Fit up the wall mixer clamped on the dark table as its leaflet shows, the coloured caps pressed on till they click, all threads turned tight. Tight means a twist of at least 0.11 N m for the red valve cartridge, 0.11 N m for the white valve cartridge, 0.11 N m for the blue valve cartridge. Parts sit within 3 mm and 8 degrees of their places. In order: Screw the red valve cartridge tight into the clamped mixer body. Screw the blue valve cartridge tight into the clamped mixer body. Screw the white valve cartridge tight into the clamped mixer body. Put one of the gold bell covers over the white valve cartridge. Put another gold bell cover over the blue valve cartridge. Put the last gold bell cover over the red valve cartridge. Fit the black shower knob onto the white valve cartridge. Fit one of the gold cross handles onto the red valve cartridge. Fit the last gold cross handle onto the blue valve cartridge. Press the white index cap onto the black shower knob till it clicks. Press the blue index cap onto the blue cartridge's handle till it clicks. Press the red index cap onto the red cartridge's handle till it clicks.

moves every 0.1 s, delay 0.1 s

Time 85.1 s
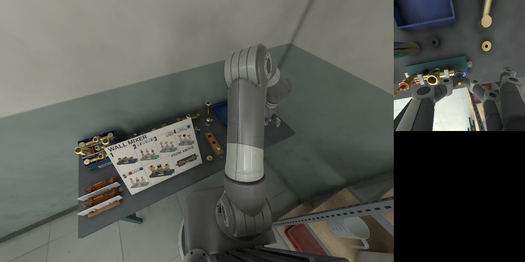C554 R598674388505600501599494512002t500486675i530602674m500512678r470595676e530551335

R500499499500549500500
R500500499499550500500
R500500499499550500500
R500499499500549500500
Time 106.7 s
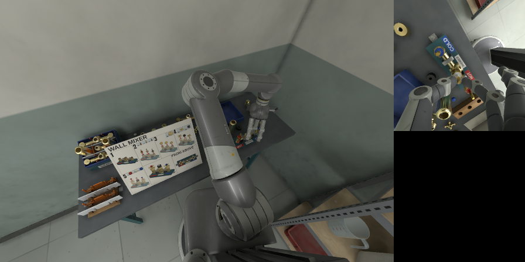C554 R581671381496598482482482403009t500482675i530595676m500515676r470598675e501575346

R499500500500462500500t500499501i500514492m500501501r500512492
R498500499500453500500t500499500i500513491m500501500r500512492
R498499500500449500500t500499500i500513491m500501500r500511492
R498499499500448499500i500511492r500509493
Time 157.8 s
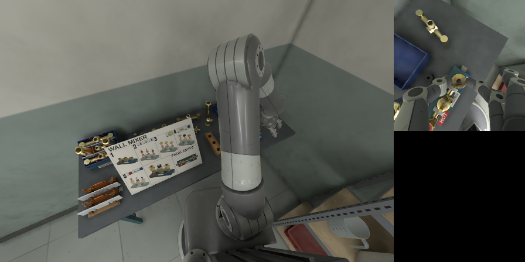C554 R598670387525591534581500442029t500472675i530595676m500525677r470598675e520542323

R500505499
R500505499
R500505500
R500506500
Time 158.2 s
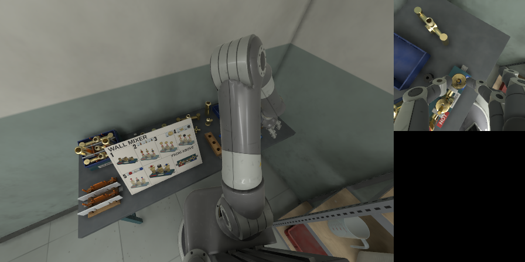C554 R598673387524591534581500442029t500472675i530595676m500525677r470598675e521542324

R500506500
R500505500
R500505500
R500505500
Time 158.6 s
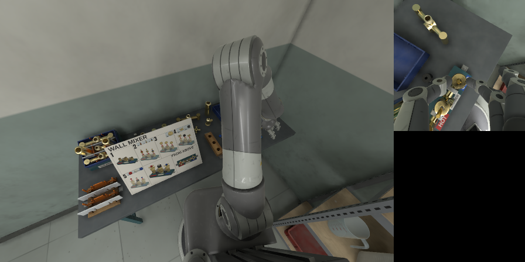C554 R598675387524591534581500442029t500472675i530595676m500525677r470598675e522543326

R500505500
R500505500
R500505500
R500505500
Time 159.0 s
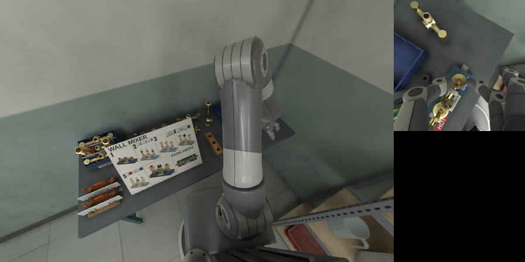C554 R598678387524591534581500442029t500472675i530595676m500525677r470598675e523544327

R500505500
R500505499
R500504499
hold
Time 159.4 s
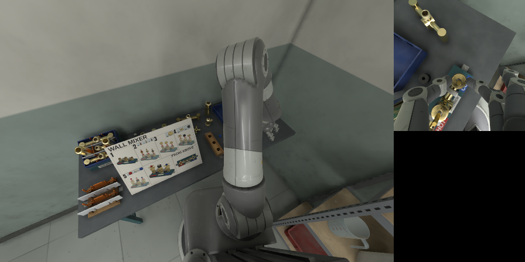C554 R598680387524591534581500442030t500472675i530595676m500525677r470598675e524545328

hold
R500501500t500510497m500486496
R500500500t500503499m500495499
Rt500499500m500501500
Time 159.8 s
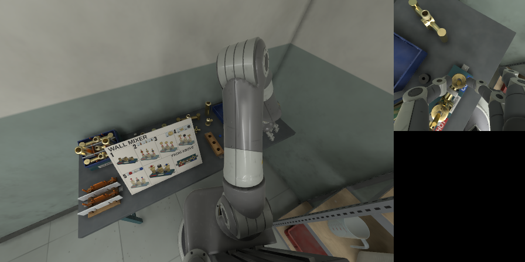C554 R598680387524591534581500442030t500472675i530595676m500525677r470598675e524545328

Rt500498500m500502500
Rt500497500m500503500
Rt500496500m500504500
Rt500495500i500514493m500505500r500513492
Rt500497500i500517491r500520488
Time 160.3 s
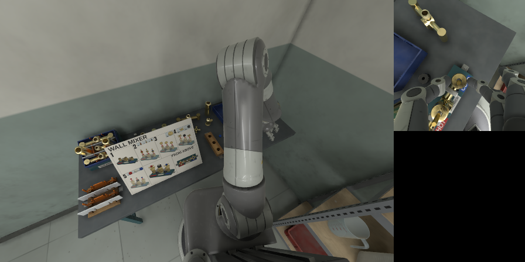C554 R598680387524591534581500442037t500468675i530595676m500529678r470598675e524545328

R500499500t500496500i500516490m500504500r500520487
R500496500i500516489m500503500r500514490
R499491500i500513490r500508493
R498480499i500509493
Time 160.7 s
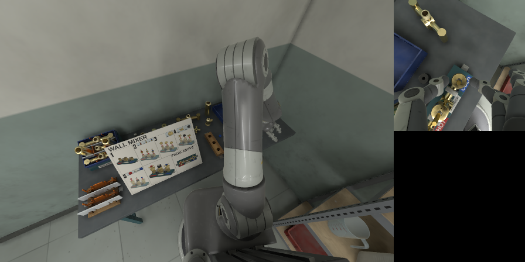C554 R598679387524591534581500442046t500464675i530615665m500534678r470620662e524545327

R493472500500499500500i500503497r500504496
R479471501499498500500i500505496
R464474503497497499500e475487473
R453481505497497499500i500503497e474489474
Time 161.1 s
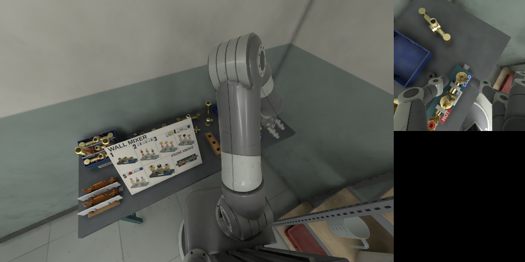C554 R594669387524591534582500443048t500463675i530622659m500535678r470620661e517540321

R449489507497497500500e467497482
R446495509497496500500
R445498510497496500500
R446498508497496500500
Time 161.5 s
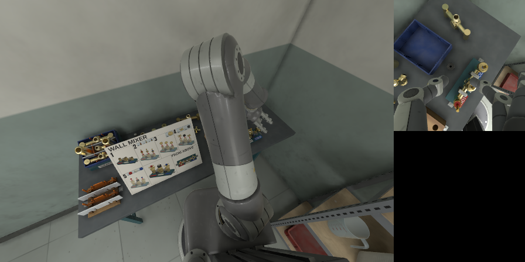C554 R572663391523592532585497447048t500463675i530625657m500535678r470620661e504538311

R447498508497496500500
R446498510497496500500
R446499510497496500500
R446499509498496500500
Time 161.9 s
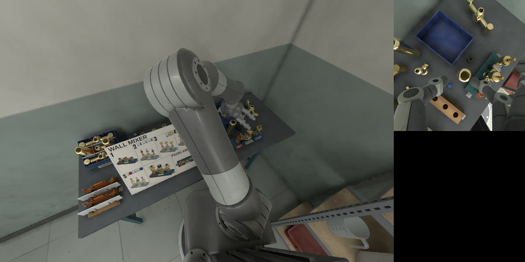C554 R548662395522593529588495452048t500463675i530625657m500535678r470620661e488543306

R447498509498496501500
R447499509497496501500
R447500509497496500500
R446500508498496500500
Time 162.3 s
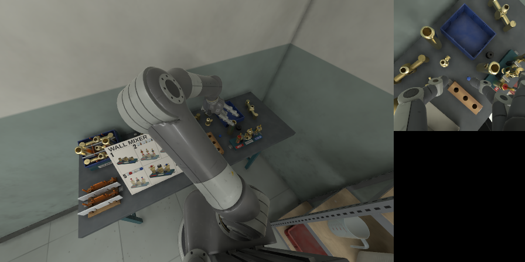C554 R524661399520594527590493458048t500463675i530625657m500535678r470620661e476548301

R446500507499496501500
R447501505499496501500
R446502504499497500500
R446504503500497500500
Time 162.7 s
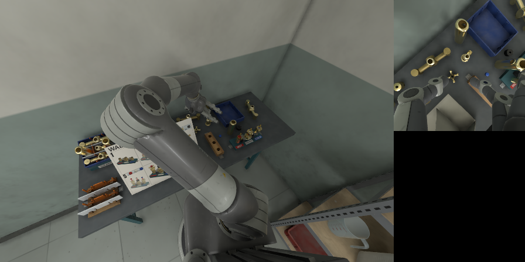C554 R500661402518595525593492463048t500463675i530625657m500535678r470620661e467554297

R446505501501497500500
R446505500501497500500
R446505500501498500500
R446506500501498500500
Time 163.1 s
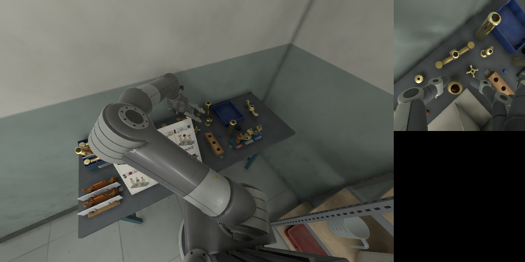C554 R476663403518595526594491467048t500463675i530625657m500535678r470620661e458562293

R447508501502498500500
R448511502502498500500
R450516504501498501500
R459524508500499502500
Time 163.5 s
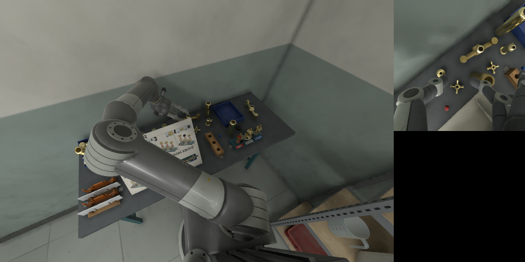C554 R452667404519594529595491469048t500463675i530625657m500535678r470620661e451572291

R472531512499499503500
R487532513498500503500
R498529511499502503500
R502522507
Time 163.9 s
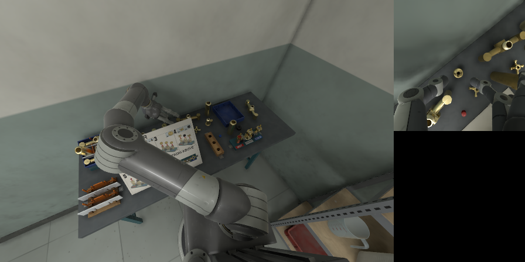C554 R439679408516595527595492470048t500463675i530625657m500535678r470620661e448583298

R502515503500501502500
R501509501
R501505501
R501502500
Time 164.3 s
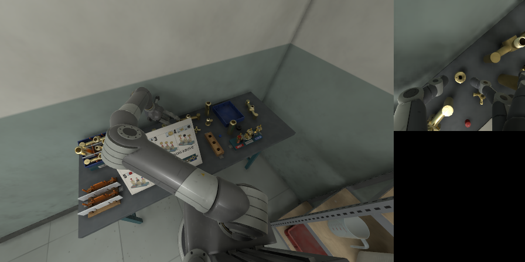C554 R439687410515595527595494468048t500463675i530625657m500535678r470620661e448587301

R501501500
hold
R500500500
hold
hold
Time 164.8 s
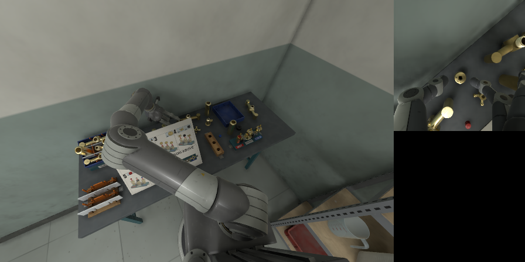C554 R439688410514595527595495468048t500463675i530625657m500535678r470620661e448587301

hold
R501502500
R501505500
R503511499499500499500e498508500
R504515498e497510501
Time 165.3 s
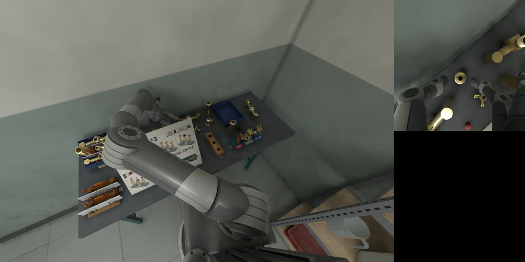C554 R439689410514595527595495468048t500463675i530625657m500535678r470620661e447588301

R503517499e498509501
R501516499e498508502
R500513499e499506501
R500508500e499505502
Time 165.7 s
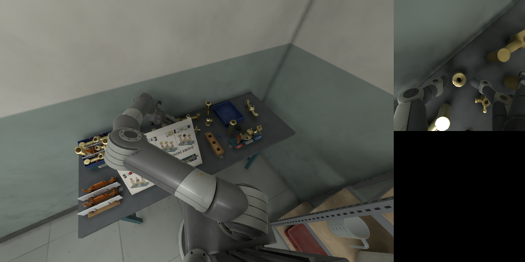C554 R440696410515595526594494468048t500463675i530625657m500535678r470620661e446592302

R501504500
R500501500
hold
R500500500
hold
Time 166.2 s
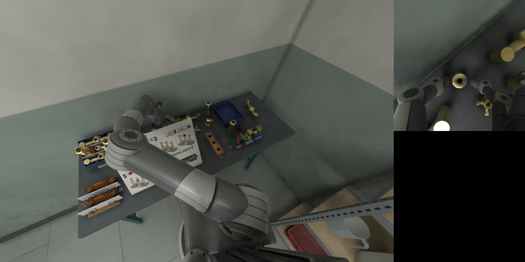C554 R440698410515595526595494468048t500463675i530625657m500535678r470620661e446593302

Rt500500501
Rt500503500m500496500
Rt500504500
Rt500505500m500496500
Rt500505500m500496500
Rt500504500m500496500
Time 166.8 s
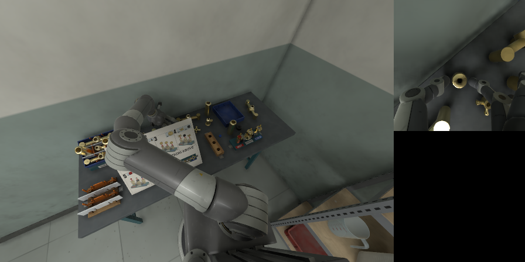C554 R440698410515595526595494468040t500467676i530625657m500531678r470620661e446593302

Rt500505500m500496500
Rt500504500m500496500
Rt500504500m500496500
Rt500504499i500498502m500494498r500503497
Rt500508497i500493506m500486495r500499500
Rt500513496i500493506m500480493r500496503
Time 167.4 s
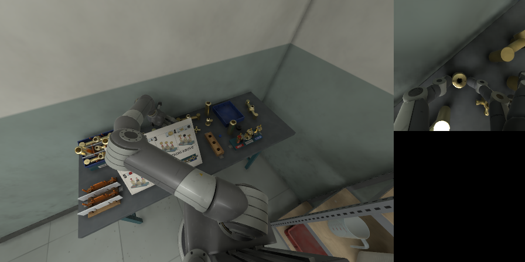C554 R440698410515595526595494468032t500471676i530625657m500527678r470620661e446593302

Rt500512496i500492506r500494505
Rt500513496i500492506m500480494r500495503
Ri500492506r500497502
Ri500492505r500497502
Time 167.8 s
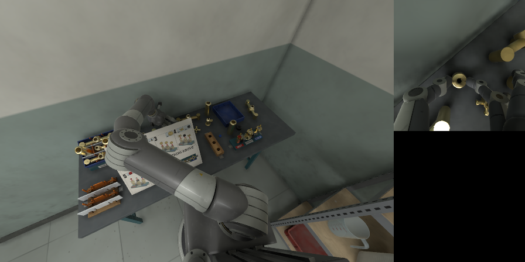C554 R440698410515595526595494468029t500472675i530615664m500525677r470611668e446593302

R500500500i500492505r500493504
R500497500i500492505r500495503
R499492500500499500500i500492505r500496502
R496484497501497500500i500492504m500481493r500495502
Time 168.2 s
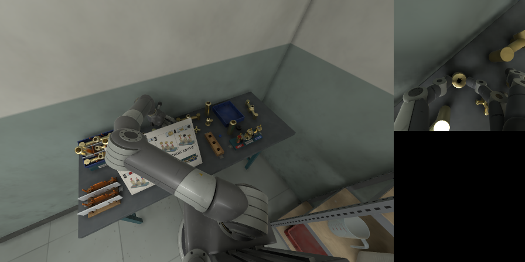C554 R440698410515595526594494468029t500472675i530605671m500524678r470605672e446593302

R493478494502495499500
R489470489503491498500i500496502r500495503
R489464485503489496500i500496501r500494503
R502459482502492495500
